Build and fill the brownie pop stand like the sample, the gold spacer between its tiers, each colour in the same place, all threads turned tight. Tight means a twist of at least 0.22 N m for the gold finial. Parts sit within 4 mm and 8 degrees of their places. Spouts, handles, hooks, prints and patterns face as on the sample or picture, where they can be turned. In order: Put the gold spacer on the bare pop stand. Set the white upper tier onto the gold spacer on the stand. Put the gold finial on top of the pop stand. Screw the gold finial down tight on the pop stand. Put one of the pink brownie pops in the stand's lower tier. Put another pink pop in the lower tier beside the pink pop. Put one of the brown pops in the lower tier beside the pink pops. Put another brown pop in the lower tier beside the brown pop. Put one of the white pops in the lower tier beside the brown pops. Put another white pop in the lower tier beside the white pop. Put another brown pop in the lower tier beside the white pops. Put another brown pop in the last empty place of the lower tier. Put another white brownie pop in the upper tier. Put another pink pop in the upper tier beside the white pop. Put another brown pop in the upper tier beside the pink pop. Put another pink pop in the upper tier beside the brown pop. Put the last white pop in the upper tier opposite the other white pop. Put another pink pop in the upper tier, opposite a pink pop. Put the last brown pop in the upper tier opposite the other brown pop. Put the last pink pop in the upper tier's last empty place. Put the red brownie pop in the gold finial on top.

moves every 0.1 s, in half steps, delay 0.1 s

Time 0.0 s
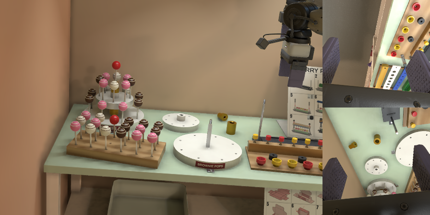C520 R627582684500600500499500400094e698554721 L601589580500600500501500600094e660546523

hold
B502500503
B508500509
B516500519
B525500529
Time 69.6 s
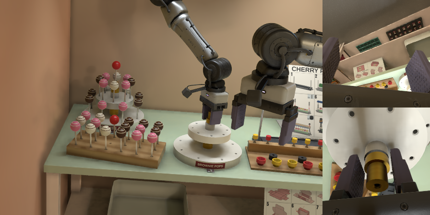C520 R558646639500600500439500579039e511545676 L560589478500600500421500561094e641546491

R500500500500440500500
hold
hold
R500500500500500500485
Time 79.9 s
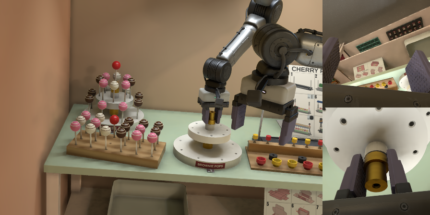C520 R558647639500600500401499487030e602556691 L560589478500600500421500561094e641546491

R500498496500556500500
R500498496500520500500
hold
hold
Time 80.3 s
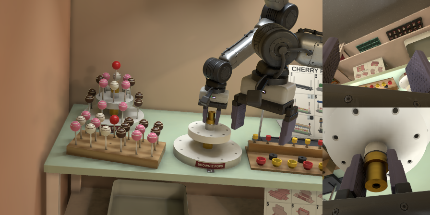C520 R558647639499600500403499522030e614558681 L560589478500600500421500561094e641546491

R500498496500498500510
R500498496500498500509
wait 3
R501500497
R502500499500488500500
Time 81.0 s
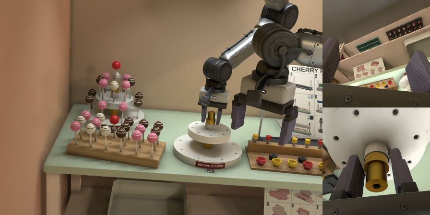C520 R558647639499600500402499522039e614558681 L560589478500600500421500561094e641546491

R499500498500452500500
R498500501500418500500e427488563
R499500503502402499500
R501500502502400499500e399484564
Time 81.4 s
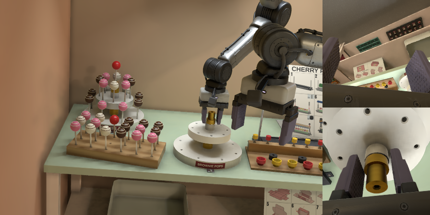C520 R558647638499600500402499482039e602556692 L560589478500600500421500561094e641546491

R502500499499400498500
R498500501499400498500
R500500500499400498500e391484534
R502500499500400500500
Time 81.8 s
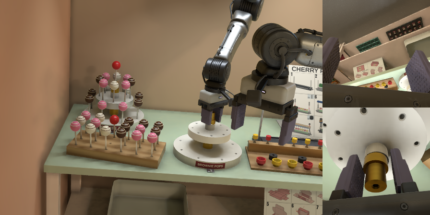C520 R558647639500600500438500421039e580553701 L560589478500600500421500561094e641546491

R500500500500402500500
R500500500499402498500e393486504
R498500501499400498500
R498498501500412500500
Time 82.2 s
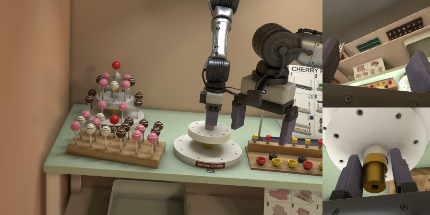C520 R559647638500600500497500400039e564550703 L560589478500600500421500561094e641546491

R500500500500448500500
R502500499
hold
R500500500500502500485
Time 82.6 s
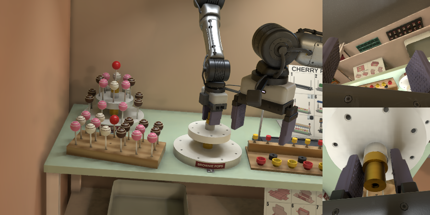C520 R558647639500600500538500407039e552549702 L560589478500600500421500561094e641546491

R500500500
hold
hold
hold
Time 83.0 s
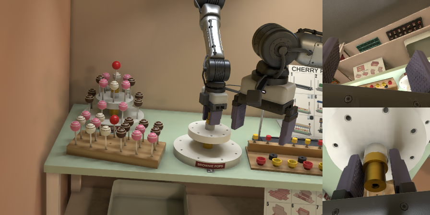C520 R558647639500600500537500407033e553549702 L560589478500600500421500561094e641546491

hold
R501500497499512498500
R501500497499546498500
R501500497500578500490e568510506
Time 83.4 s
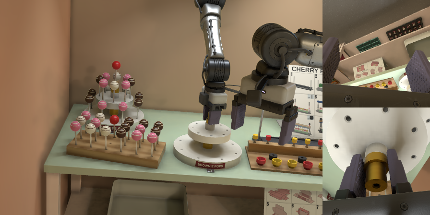C520 R558647639500600500525500403031e556549702 L560589478500600500421500561094e641546491

R501500497500594500500
R501500497500600500500
R502500496500602500500
R504500495500600500500e606514480
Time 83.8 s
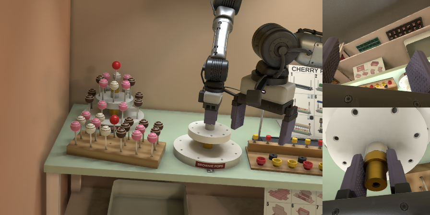C520 R558647639500600500459500409029e575552702 L560589478500600500421500561094e641546491

R501500494500600500500
R501500494500602500493
R500500496501604502500e606518451
R500500496501604502500
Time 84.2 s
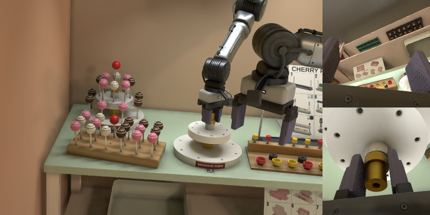C520 R558647639500600500414500448031e591554698 L560589478500600500421500561094e641546491

R498500497500602500500
R501500497500590500500e580514435
R499500498500554500500
R501500497500522500500
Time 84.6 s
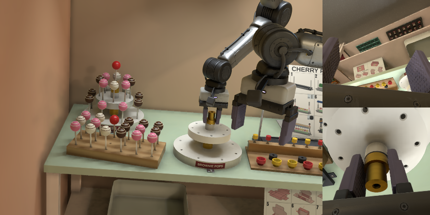C520 R558647639500600500401500511031e611557684 L560589478500600500421500561094e641546491

R500500500
R500500500500504500490
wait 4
R501500502
hold
hold
R501500502500530500500
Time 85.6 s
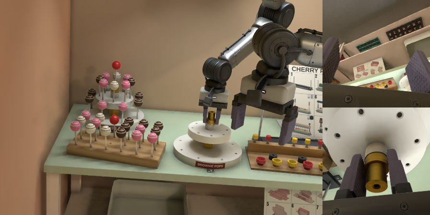C520 R558647638500600500401500513031e611557684 L560589478500600500421500561094e641546491

R499500503500556500500
R500500500500570500500
R500500500502566499500e535508451
R500500500502542499500
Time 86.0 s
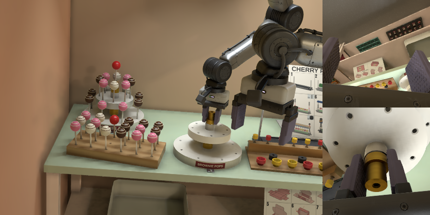C520 R558647639500600499410500543029e618558676 L560589478500600500421500561094e641546491

hold
hold
R500500500500504500510
hold
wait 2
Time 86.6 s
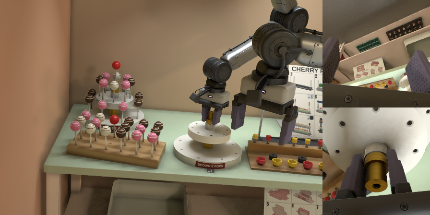C520 R558647639500600500418500557030e620559673 L560589478500600500421500561094e641546491

hold
hold
R500496500
R500472500e505490511
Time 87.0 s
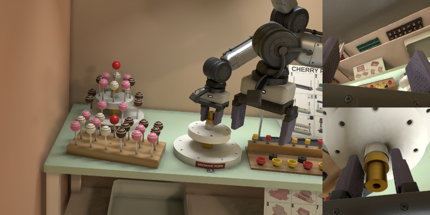C520 R558647639500600500419500559040e620559672 L560589478500600500421500561094e641546491

R496448498498496501500e506484520
R476434485497490502500e492492524
R453436471494484502500
R429458455492480503500e454534491
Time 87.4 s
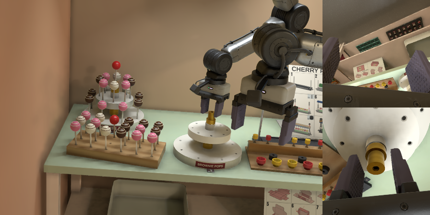C520 R557638638499600499417500556040e621557676 L560589478500600500421500561094e641546491

R416484449494482502500e444552464
R412498444495484503500e430556464
R411500445495484503500e418550476
R412500447495484503500e412546480
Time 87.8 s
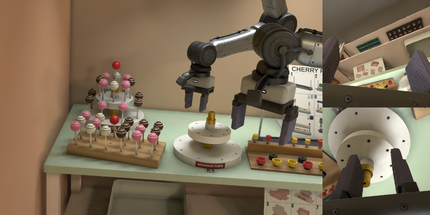C520 R538632626498600493410501544040e604568671 L560589478500600500421500561094e641546491

R413500446492484503500
R413500446492484503500
R412504447495484503500
R421524451495482503500
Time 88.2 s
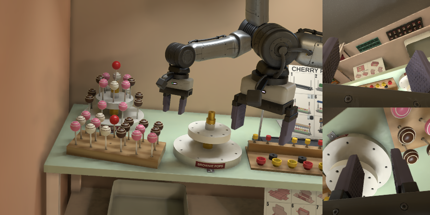C520 R520632615497599488406501533040e586576665 L560589478500600500421500561094e641546491

R435546458492480503500e427514478
R462560477492484503500e449508487
R483560492495488503500e476504492
R499540498e492502495
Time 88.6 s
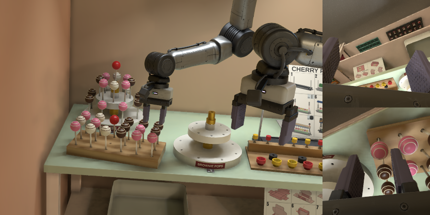C520 R508640608497599484402500522040e575578661 L560589478500600500421500561094e641546491

R502516499
hold
hold
R503520505502500499500
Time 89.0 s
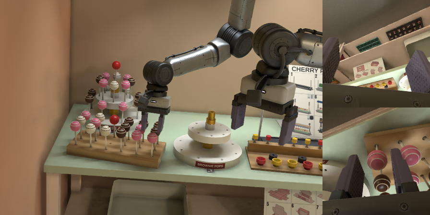C520 R508646608497598483402500519040e574579661 L560589478500600500421500561094e641546491

R504540510504500500500
R505546508
R502538503
R501522502
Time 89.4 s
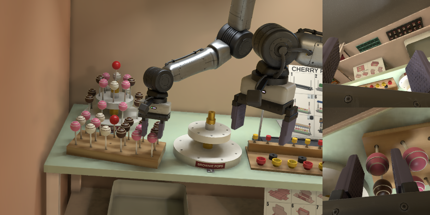C520 R509653609497599485402500519040e574579659 L560589478500600500421500561094e641546491

hold
hold
R500500500500500500494
hold
hold
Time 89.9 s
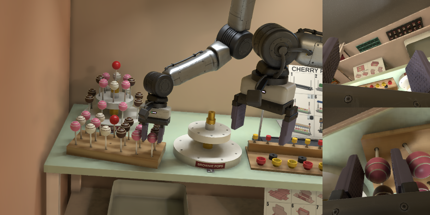C520 R509655609497599485402500519040e574579658 L560589478500600500421500561094e641546491

hold
hold
hold
hold
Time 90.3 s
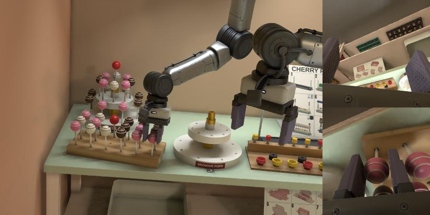C520 R509655609497599485402500519034e574579658 L560589478500600500421500561094e641546491

hold
R500500500500500500496
hold
hold
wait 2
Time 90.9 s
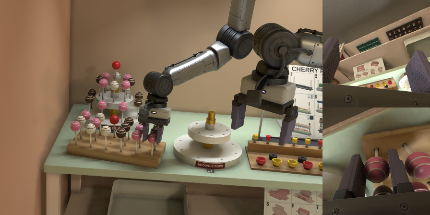C520 R509655609497599485402500519031e574579658 L560589478500600500421500561094e641546491

hold
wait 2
R501474502
R510448501
R544448505499498503500
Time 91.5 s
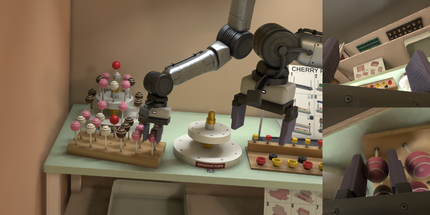C520 R509651609497599485402500519030e575579660 L560589478500600500421500561094e641546491

R584466508498496504500e572480539
R610484513498494504500
R613494513498496504500
R614500511497496502500
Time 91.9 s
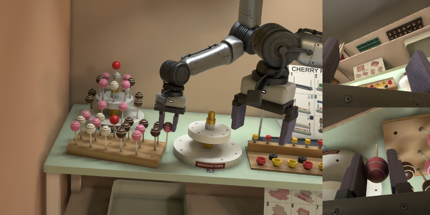C520 R526645611494598484401497516030e593574667 L560589478500600500421500561094e641546491

R610506513497496502500
R589516512498496504500e567468516
R562526508498498504500e541478509
R531520504
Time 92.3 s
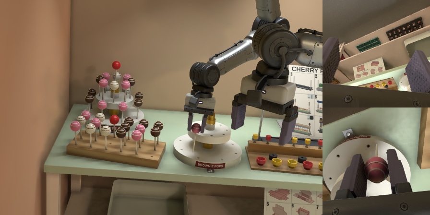C520 R547647614492598481401495514030e607567670 L560589478500600500421500561094e641546491

R513508501
hold
hold
R497502502
